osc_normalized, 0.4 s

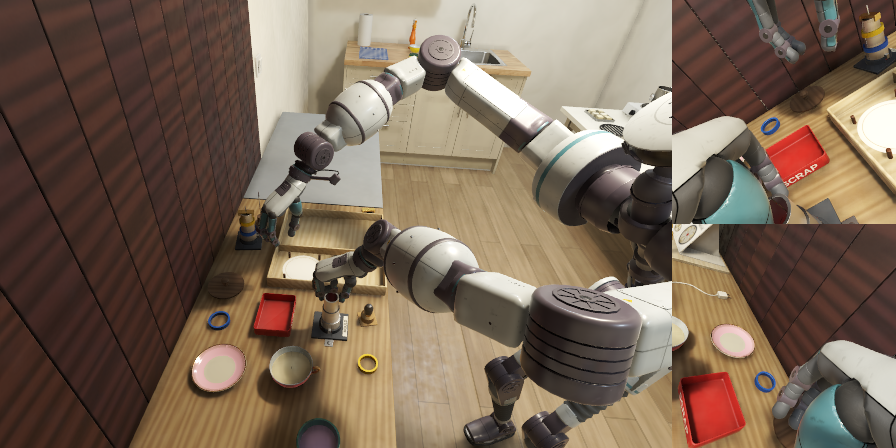R 800 -423 206, 2 0 -100, 94 34 1, 36, tips 21 30 153, 34 86 155, 9 86 155. L 707 -240 121, 0 -3 -100, -94 34 -1, 17, tips 21 -33 153, 23 -84 154, 9 -56 78. Camera 936 414 900, -26 -75 -61, -95 30 4

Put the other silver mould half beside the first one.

[0.000, 0.000, 0.000, 0.000, 0.000, 0.000, 0.38, 0.000, 0.000, 0.000, 0.000, 0.000, 0.000, 0.000, 0.000, 0.000, -0.003, 0.001, -0.002, 0.000, 0.000, 0.000, 0.67, -0.013, 0.150, 0.038, -0.021, -0.145, 0.038, 0.000, 0.000, 0.000]
